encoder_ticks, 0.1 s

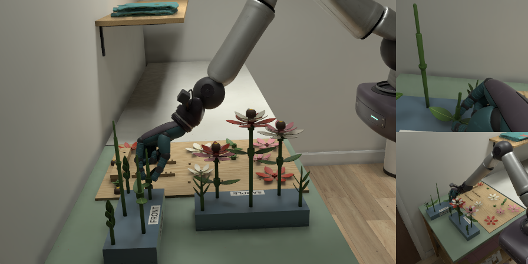R joints 7 56 20 91 13 -11 10, 690 143 102, 16 48 -86, 96 -28 2, 4, tips 15 34 124, 16 60 125, 7 44 67, -10 41 60, -22 40 55. Torso joints 711. Base. Camera 572 1075 532, 0 -94 -33, -100 1 -4
2126,2680,2276,3079,2196,1923,2166,4,15,34,124,16,60,125,7,44,67,-10,41,60,-22,40,55,711,0,0,2048

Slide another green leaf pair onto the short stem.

2129,2692,2280,3077,2191,1913,2165,0,15,38,123,16,56,124,7,44,66,-10,41,60,-21,40,55,711,0,0,2048
